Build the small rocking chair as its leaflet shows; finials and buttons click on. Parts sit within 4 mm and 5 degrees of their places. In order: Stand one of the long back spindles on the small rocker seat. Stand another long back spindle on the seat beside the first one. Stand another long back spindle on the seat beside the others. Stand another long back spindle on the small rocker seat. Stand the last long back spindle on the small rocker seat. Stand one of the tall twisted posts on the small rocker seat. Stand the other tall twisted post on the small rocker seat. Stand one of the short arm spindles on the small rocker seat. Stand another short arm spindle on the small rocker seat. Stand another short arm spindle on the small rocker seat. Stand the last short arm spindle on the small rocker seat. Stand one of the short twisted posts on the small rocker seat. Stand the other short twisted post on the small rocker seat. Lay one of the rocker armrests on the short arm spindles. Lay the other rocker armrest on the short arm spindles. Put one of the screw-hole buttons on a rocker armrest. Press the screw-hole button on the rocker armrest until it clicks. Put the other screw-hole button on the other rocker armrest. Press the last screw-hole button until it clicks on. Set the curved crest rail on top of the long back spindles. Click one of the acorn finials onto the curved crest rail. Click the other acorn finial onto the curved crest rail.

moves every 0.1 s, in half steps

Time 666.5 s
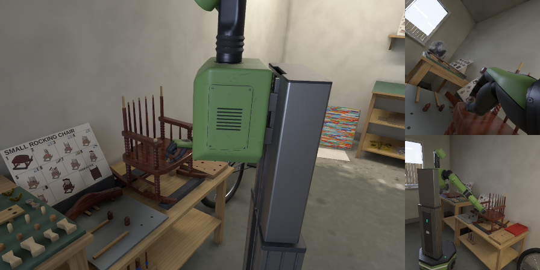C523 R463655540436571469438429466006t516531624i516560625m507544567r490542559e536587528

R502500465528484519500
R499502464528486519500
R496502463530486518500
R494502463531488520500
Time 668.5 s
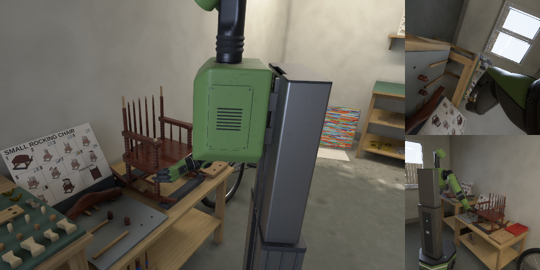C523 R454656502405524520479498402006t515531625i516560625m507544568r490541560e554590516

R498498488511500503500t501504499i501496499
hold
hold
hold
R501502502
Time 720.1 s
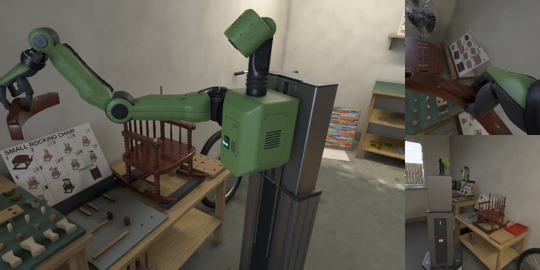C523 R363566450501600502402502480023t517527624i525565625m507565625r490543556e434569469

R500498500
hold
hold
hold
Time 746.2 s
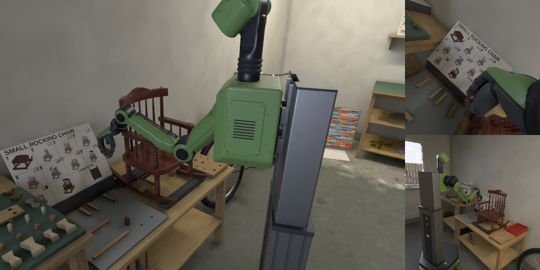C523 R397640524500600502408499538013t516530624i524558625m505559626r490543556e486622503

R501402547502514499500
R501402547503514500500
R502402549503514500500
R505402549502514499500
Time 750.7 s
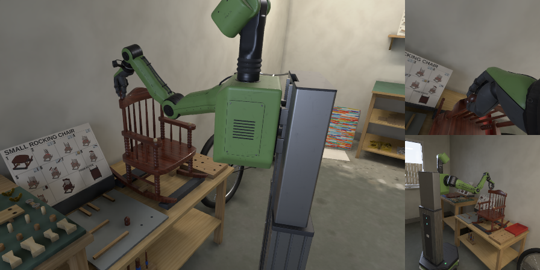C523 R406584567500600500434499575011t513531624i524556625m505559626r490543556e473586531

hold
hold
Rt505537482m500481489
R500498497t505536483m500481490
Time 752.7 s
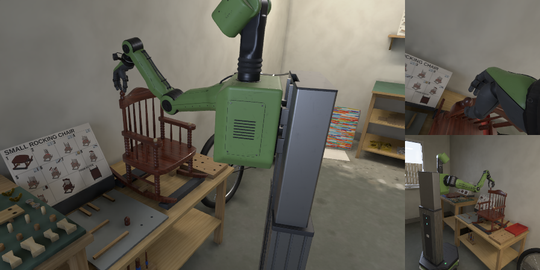C523 R406577567500600500433500574036t515521624i524572625m506572626r490540566e471581531

R502484499t500501500i499499500
hold
hold
Rt500505500i500496501m500494500
Rt500504500
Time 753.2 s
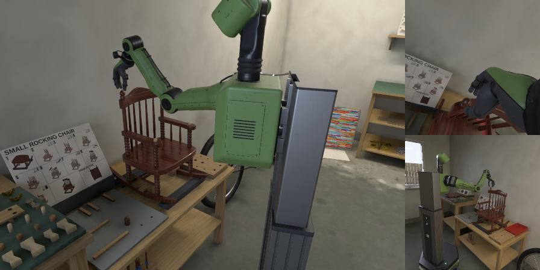C523 R406575567500600500432500573033t515523624i523571625m506571626r490540566e471580531

Rt500504500i500496500m500494500
Rt500504500i500493500m500494500
Rm500494500
Rt500504500i500494500m500494500
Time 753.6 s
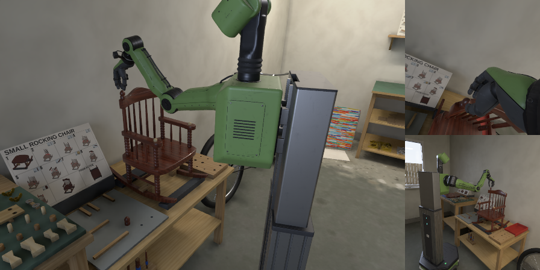C523 R406575567500600500432500573019t515529624i524563626m506562626r490540566e471580531

Rt500504500i500493499m500494499
Rt500504500i500494500m500494500
Rt500504500i500494500m500495500
Rt500504500i500495500m500495500
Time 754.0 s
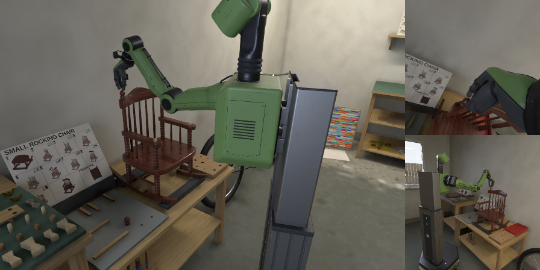C523 R406575567500600500432500573008t515533624i524556626m506555626r490540566e471580531

Rt500504500i500494500m500495500
Rt500505500
Rt500505500
Rt500505500
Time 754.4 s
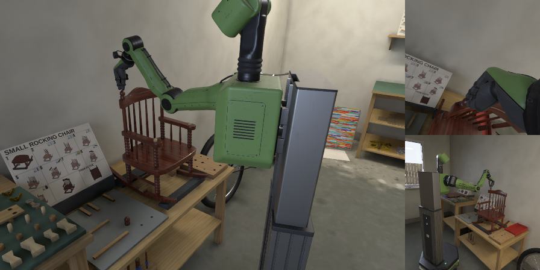C523 R406575567500600500432500573000t515538624i524551626m506551626r490540566e471580531

R500504500t500505500
R500516500500502500500t501508497i499496498m499496498r500500499
R500524500t501513495i498493497m499494496r500500497
R500524500500502500500i498493497m499492497
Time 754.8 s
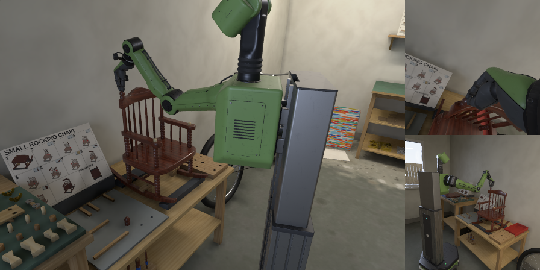C523 R407577567499600500433499574000t515542624i523549625m506548624r490540565e471581531

R499528498499502498500t500506498i499494498m500496499r500500497
R496530501r500500497
R494532502r500501498
Rr500501500
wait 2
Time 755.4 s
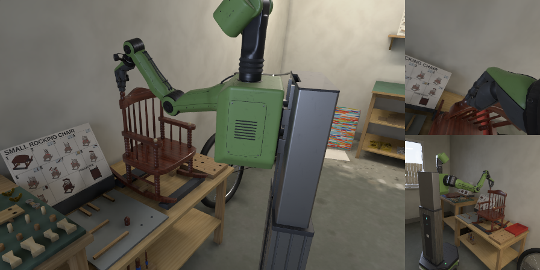C523 R407577566498600501433498575000t516541624i524548625m506547624r490541562e472582531

R494516502
R494502502498498494500
R494494502499496496500
R497490500t500506498m500498499
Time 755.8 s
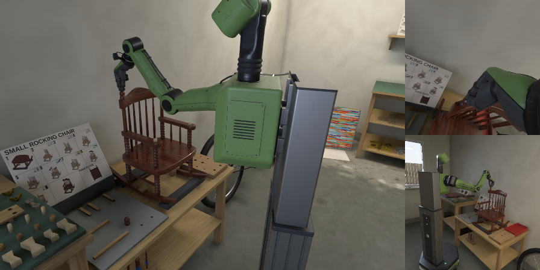C523 R406577567500600500432500574000t515541624i524547624m506548625r490541562e471580531

R500490497t500500499i501504501m500504500r500500501
R502494499501500502500t500489500i502515502m500515501r500499503
R500498500t500481500i501522501m501519501r500499504
Rt500482501i500517500m500519500
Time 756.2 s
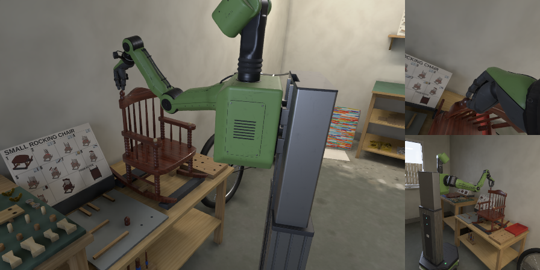C523 R406575566500600500432500573005t515536624i525555626m506557625r490540564e471580531

Ri499513499m500512499
hold
Ri499504500
hold
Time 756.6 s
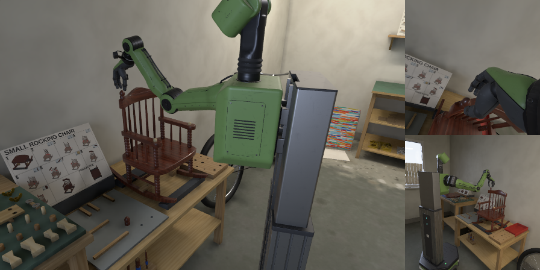C523 R406575567500600500432500573036t515521625i524572625m506572625r490540566e471580531

hold
R500504500
R502516499500502500500
R500530500500504500500
R500536500500504500500
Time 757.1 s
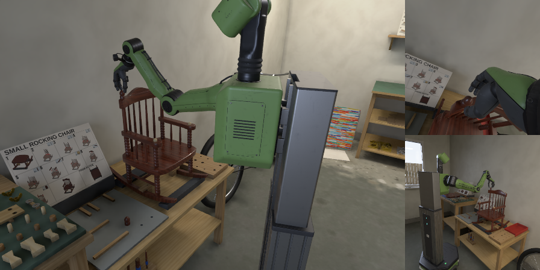C523 R407579567500600500433500574037t515521625i524573625m506572625r490540566e472582531

R500532500
R500522500500502500500
R499512498
R499506498
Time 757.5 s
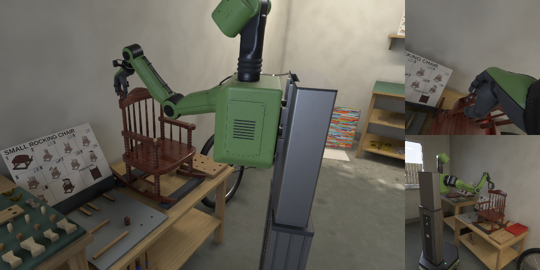C523 R406584567500600500434500575037t515521625i524573625m506572625r490540566e473586531

hold
R500500500
Rt500506500i500496500m500497501
Rt500507500i500495500m500496501
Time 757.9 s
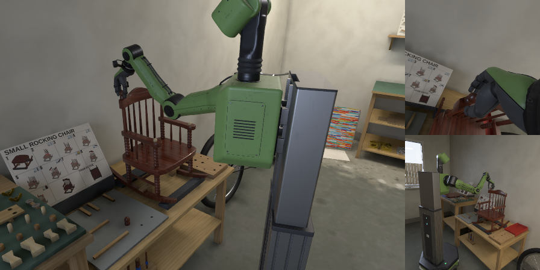C523 R406584567500600500434500575032t515524625i524571625m506571625r490540566e473586530

Ri500495500m500495500
Rt500506500i500495500m500494500
Rt500505500i500495500m500494500
Rt500505500i500495500m500495500
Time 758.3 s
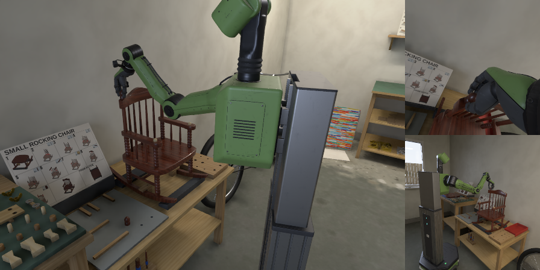C523 R406584567500600500434500575020t515530625i524565626m506565626r490540566e473586530

Rt500505500i500495500m500494500
Rt500500499i500494500m500499500
Rt500507498i499498499m500497498
Rt501516495i499495498m500494497r500500498
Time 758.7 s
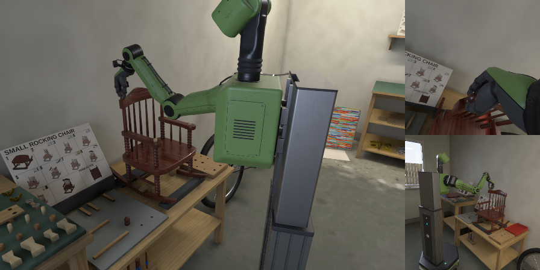C523 R406584567500600500434500575016t515531625i524561626m506563625r490540566e473586531

Rt502522493i499493497m499491496r500500497
Rt502516495i499494498m499493497
Rm499492497r500500497
R502496499m500492497r500500497
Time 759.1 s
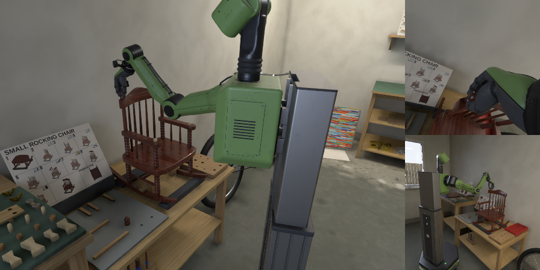C523 R406584567500600500434500575014t515533624i524561625m506563625r490540563e473586531

R502494499i499494498
R500492500r500500497
R500492500t501517494i499493497m500491496
Rt501519493i498492497m500490496r500501497
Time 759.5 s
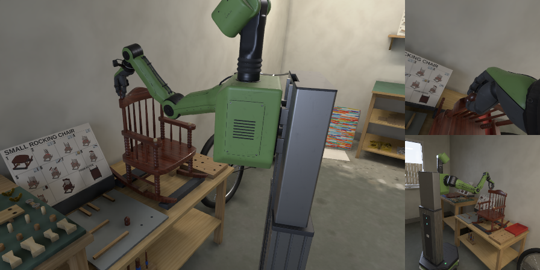C523 R406584567500600500434500575014t515533624i524561625m506563625r490540559e473586531

Rt502521492i498491497m500489495
Rr500501498
R500496497r500501499
Rt501515495i499493498m499492497
Rt500505499i500498499m500497499
Rt500499500i500501500m500501500r500499501
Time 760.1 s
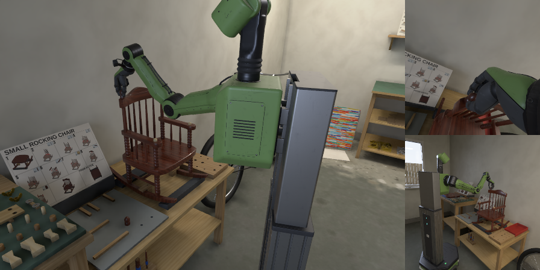C523 R406583567500600500434500575014t516533624i524561625m506563625r490542556e473586531

Rt500498500i500502500m500502500
Rt500497500i500503500m500503500
Rt500497500i500504500m500504500
Rt500491499i500509500m500508499r500500504
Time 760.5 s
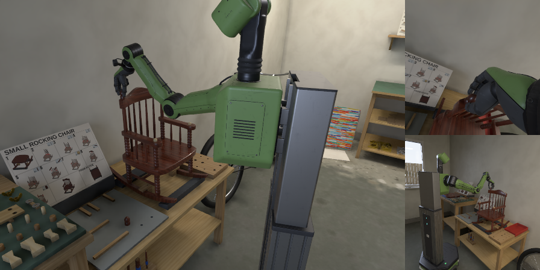C523 R406583566499600500434500575022t515529625i524565625m506567626r490541557e473585531

Ri500507500m500506499r500499506
Rt500494500m500503500r500499506
Rr500500504
Rr500500503
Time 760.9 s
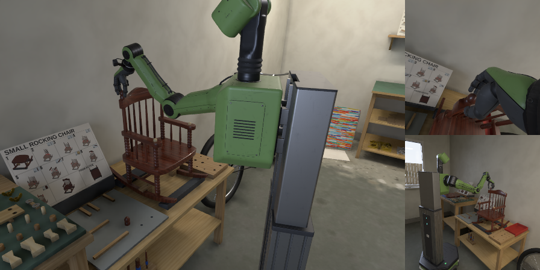C523 R406583567500600500434500575036t515521624i524572625m506573625r490540564e473585531

hold
Rt500501500
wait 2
R500470500500496500500
R500442497500492500500t500496500i500504500m500504500
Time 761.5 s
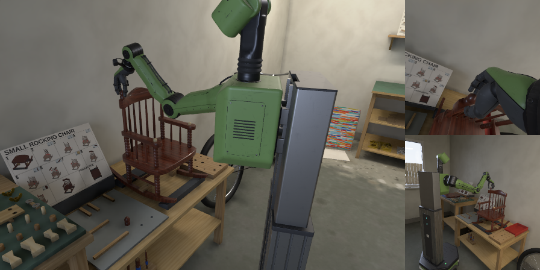C523 R406581567500600500433500575036t515522624i524572625m506572625r490540566e472584531

R497434482503484500500t500495500i500505500
R489450463508478501500
R485498441511474502500
R483548428514474502500
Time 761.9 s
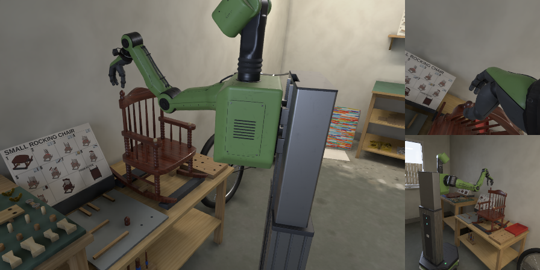C523 R405572559499600505423496564044t515517624i524577625m506576625r490540566e469580528

R486580428511476502500
R492588433507480500500
R497590437504482499500
R500594440503484498500
